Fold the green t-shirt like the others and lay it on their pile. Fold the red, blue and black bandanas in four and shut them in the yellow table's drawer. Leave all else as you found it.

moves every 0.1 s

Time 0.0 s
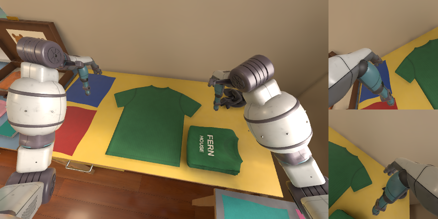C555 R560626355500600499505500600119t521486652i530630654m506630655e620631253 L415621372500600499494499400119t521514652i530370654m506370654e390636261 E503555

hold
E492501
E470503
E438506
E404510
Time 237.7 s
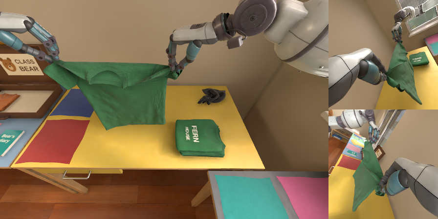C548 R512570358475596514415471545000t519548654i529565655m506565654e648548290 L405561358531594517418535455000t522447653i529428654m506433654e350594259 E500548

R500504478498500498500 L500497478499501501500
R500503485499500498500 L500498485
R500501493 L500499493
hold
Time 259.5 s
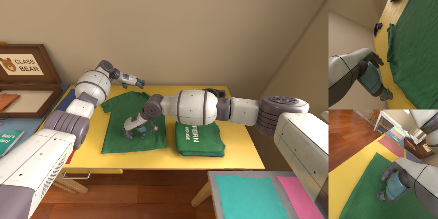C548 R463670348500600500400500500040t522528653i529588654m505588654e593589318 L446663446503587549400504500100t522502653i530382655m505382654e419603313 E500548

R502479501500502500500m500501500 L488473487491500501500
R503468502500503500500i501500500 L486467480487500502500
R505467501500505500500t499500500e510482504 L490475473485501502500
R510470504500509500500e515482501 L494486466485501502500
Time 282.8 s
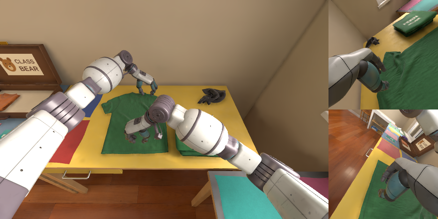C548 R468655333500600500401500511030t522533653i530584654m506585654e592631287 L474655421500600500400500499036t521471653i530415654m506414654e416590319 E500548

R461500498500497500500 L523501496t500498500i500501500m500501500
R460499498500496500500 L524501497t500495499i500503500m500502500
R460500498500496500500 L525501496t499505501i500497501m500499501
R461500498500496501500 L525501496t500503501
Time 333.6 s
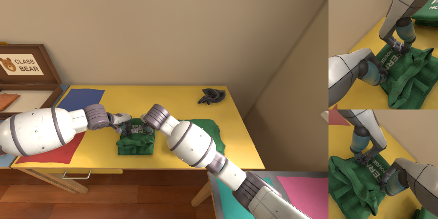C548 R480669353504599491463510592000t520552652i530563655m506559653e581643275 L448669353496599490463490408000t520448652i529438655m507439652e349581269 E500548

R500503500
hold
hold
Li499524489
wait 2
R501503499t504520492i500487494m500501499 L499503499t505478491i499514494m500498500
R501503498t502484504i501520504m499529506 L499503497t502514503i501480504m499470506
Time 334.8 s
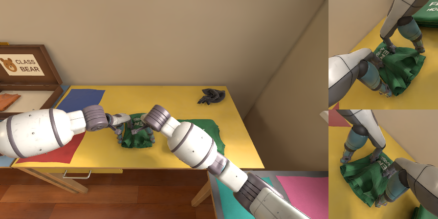C548 R481668352503600492463509592102t520496654i530615658m505620655e582644275 L447668352497600492463491408099t520503654i529385658m506383656e348580268 E500548

R501507499t502489497i498532488m502523494 L498508499t501511497i501468488m500473493
R501505498t500504501i499522490 L498506498t500498501i501479491m500482495
R502503497t500507503m501505499 L498504497i501490495m500492498
R502502497i501501500m500499501 L499502497i501499499m500500501
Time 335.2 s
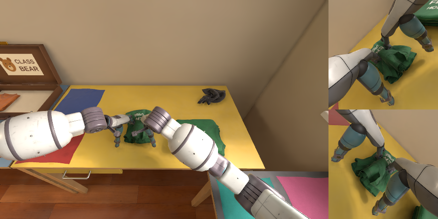C548 R481668350504600492463509592119t521486652i528645647m507642650e583644272 L447669350497600492463491408119t521513652i530354646m506356649e348580266 E500548

R502502497t500502501i501496502m500495502 L499502497i501504502m500505503
R501502497i502488505m499492503 L499502497i501508504m499509504
R501502497i501486506m499489504 L498502496i501510505m499511505
R501502496i501487505m499488504 L498503495i501511505m499513505
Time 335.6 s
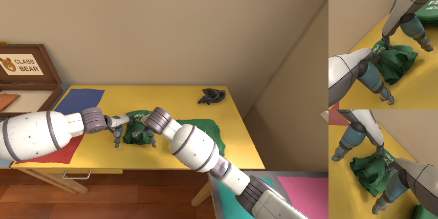C548 R482668349503600492463508592119t522488652i530635651m506638652e584644272 L447668349497600492463491408119t522512652i530361650m506360651e347580265 E500548

R502503496i501490504m500489504 L498503495i500510504m500513504
R502504496i501492503m500490503 L498504495i500509503m500513503
R502504496i500494502m500491502 L497504495i500508502m500512502
R502504495 L497504496i500506502m500510502
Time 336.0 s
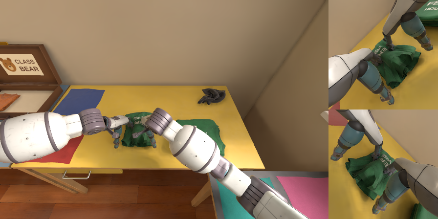C548 R482668348503600493463508592119t522488652i530626655m506630655e585644271 L446668348497600493463492408119t522512652i530372654m506370654e346579264 E500548

R502504495m499493501 L498505496m500508501
R501504495i500499500 L498505495i500503501
R501504496i500500499 L498504495i500504501
R502504496i500501499m500497501 L497504495m500504501
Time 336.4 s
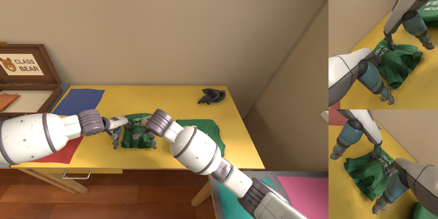C548 R483668347503600493462508592117t522488652i530624655m506626655e585645270 L446668347497600493463492408117t522512652i530375655m506374655e346579263 E500548

R502504496i500502499m500497501 L498504496i500504501m500503501
R502503496i500501500 L498504496i500504501
R501503496i500498501m500497501 L498504495i500505501m500502501
R502503496i500496501 L497504495i500505501
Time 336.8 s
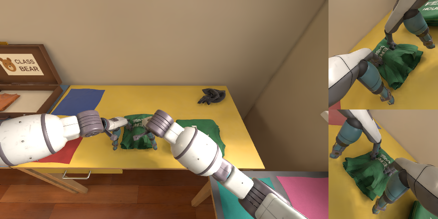C548 R483667346503600493462508592118t522488652i530626654m506627655e586645269 L445668346497600492463492408116t522512652i530377655m505374655e345579262 E500548

R502503496i500495501m500497500 L497504495i500505501m501501500
R502503496i500495501m500498500 L497504496
R501503496i500495501 L498503496i500505501
R501503496i500495501 L498503496m500501501e500496502
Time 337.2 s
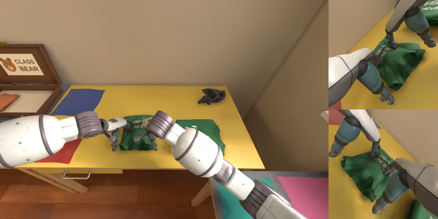C548 R484667344504600492462509592115t522488652i530621655m506627655e587645268 L444668344497600492463492408115t522512652i530379656m506374654e344578261 E500548

R501503496i500495501m500499500 L498503496i500505501m500500501
R502503496i500494502 L498503496i500505501
R502503496i500494502m500500501 L498503495i500505501m499500500
R502503496i500495501m500500501 L498503495
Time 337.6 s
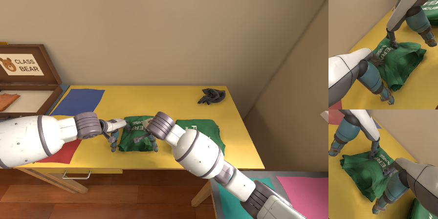C548 R485667343504600492462509592113t522488652i529617657m506627655e587645268 L444668343497600492463491408115t522512652i530382656m506372655e344577260 E500548

R502503496i500497500 L498503495m499500500
R502503496i500499500 L498503496
R502502496m499500500 L498503496
R501502496i501500500 L498503496
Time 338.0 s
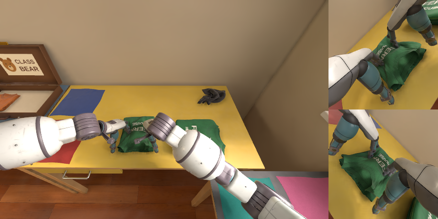C548 R485667342504600492462509592114t522488652i529617657m506628655e588646267 L443668342497600492463491408114t522512652i530382656m506372655e343577260 E500548

R501502496 L498503495i500504501
R501502496m500499500 L498502495
R502502496 L497502496
R502502496i500499500 L498502496i500503500
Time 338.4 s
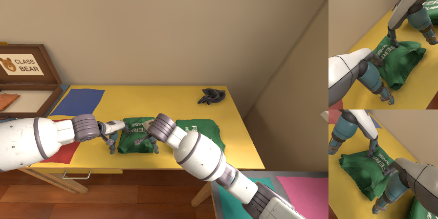C548 R486667340504600492462509592114t522488652i530617656m505628655e589646266 L443668340497600492463491408114t522512652i529383657m506372655e343576258 E500548

R502502496 L498502496i500502500m500499500
R501502496i499500500m500499500 L498502496
R501502496 L498502496i500501500
R501502496 L499502495
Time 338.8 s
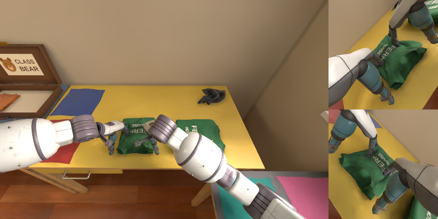C548 R486667339504600492462509592115t522488652i529619656m505629654e589646265 L442667339496600491463491408115t522512652i529383656m506371655e342576257 E500548

R502501497i500498500m501499500 L499502496
Li500503501m499501500
hold
R500502500i500498501
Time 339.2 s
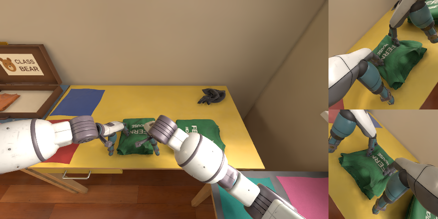C548 R487667338504600491462509592114t522488652i529618656m506628654e590646265 L442667338496600491463491408115t522512652i529383657m505371654e342576257 E500548

Ri500497501m500499500
Ri500498501 Li500502500m500501500
hold
Ri500499500 Li500501500
hold
Ri500501500m499499501
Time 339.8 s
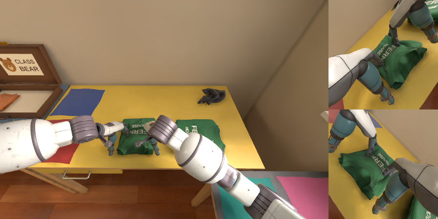C548 R487667338504600491462509592114t522488652i530617657m506628654e590646265 L442667338496600491463490408114t522512652i529383656m505372654e342576257 E500548

R500498500i500501500 L499498499
R500483499500500500500 L499483499500502500500
R500471500i500501499e499495513 L499471499501503500500
R500475500i500506499 L500476500i501497500
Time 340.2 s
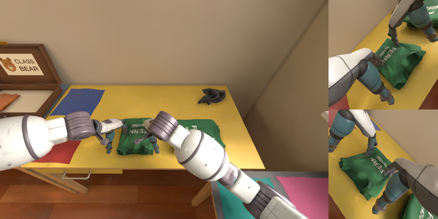C548 R487659338503600492462509592114t522488652i530618656m505627655e589645267 L442660338496600492460492409114t522512652i529384657m505372654e341573255 E500548

R500490499500500500500i500509498m500501500 L501491499i501490498
Ri500507498 Li500490498
Ri500504499 Li500493498
Lm500499500
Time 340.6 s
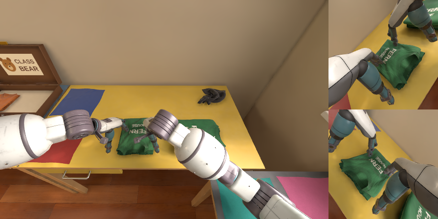C548 R487658338503600492463509592118t522488652i530625655m505628655e589644268 L442659338496600492460491409119t522512652i530373654m505372654e340572255 E500548

hold
Rt500503501m500501500 L500500500t500497501i500501500m500501500
R500499500t500506501i500498500m500497500 L501499500500501500500t500494501i500505501m500504500
R499498499t500509500i500494500m500494499 L501498499500503500500t500491500i500508500m500508500
R498497498501499501500t500510500i500492500m500491500 L502497498501504499500t500490500i500510500m500510500
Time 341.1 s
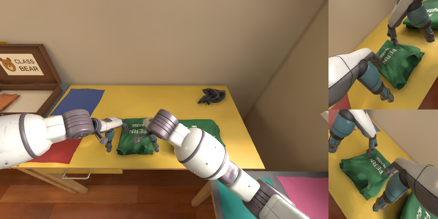C548 R487658338503600492463509592108t522495654i530622656m505625655e589644268 L442658338496600492459491409108t522505654i530378655m505376654e340572255 E500548

R498498498t500510500i500493499m500490500 L502497497501503499500t500490500i500510500m500511500
R499498498501499500500t499510500i500493499m500489500 L502498497501503499500t499489500i500510500m500511500
R499498498501499500500t500511500i500492500m500489500 L502498497501503500500t500489500i500510500m500510500
R498498498t500511500i500491500m500489500 L502499498501503500500t500489500i500510500m500510500
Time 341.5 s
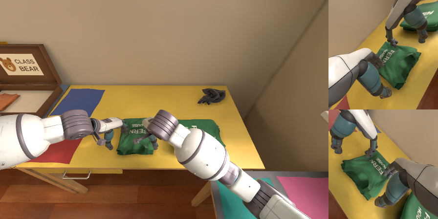C548 R486657337503600494461507592084t521508653i530612655m505612655e589644268 L443657337497600494455493411081t521492653i530392655m506390654e340571254 E500548

R498499497501499501500t500511500i500490500m500489500 L503499498501503500500t500489500i500510500m500511500
R498499497t500509500i500490500m500489500 L502499498500504499500t500490500i500511500m500511500
R499500497t500509500i500489500m500490500 L502499497500504499500t500491500i500511500m500511500
R499500498501500500500t500508500i500489500m500490500 L502499497501503499500t500491500i500511500m500511500
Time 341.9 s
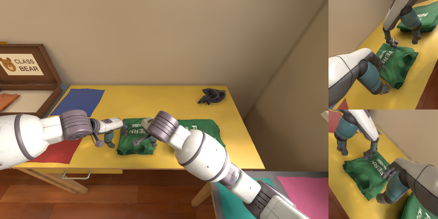C548 R485656336502600495460506592058t521520653i529599655m505598655e589645267 L444657336497600495450494414055t521480653i530405655m506404654e339570254 E500548

R498500498501499500500t500508500i500489500m500489500 L503500497501503499500t500491500i500505500m500511500
R498500498t500509500i500494500m500495500 L502500497501503500500t500492500i500505500m500505500
R498500498501499501500t500503500i500494500m500495500 L502500498501503500500t500497500i500504500m500504500
R499500498t500503500i500495500m500496500 L503501498501503499500t500501500i500501500m500501500
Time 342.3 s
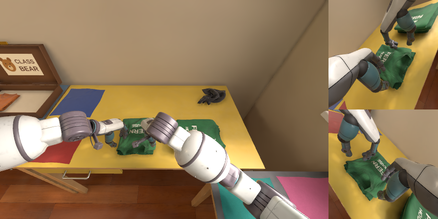C548 R484656335502600496459504591039t521529654i529588655m506588655e590645267 L445657335497600497446496416037t521470653i530413655m506413654e339570253 E500548

R499500498t500503499i500496499m500497499 L503501497500504499500t500493498i500506499m500504499
R498501498501500500500t501514497i500491498m500495499 L502501497500504499500t500498500i500502500m500501500
R498502497t500501500i500499500m500499500 L502501498501503500500t500495499i500504499m500501499
R498502497501499500500t500505499i500496499m500498499 L502502498501503500500t500502501i500498501m500499501
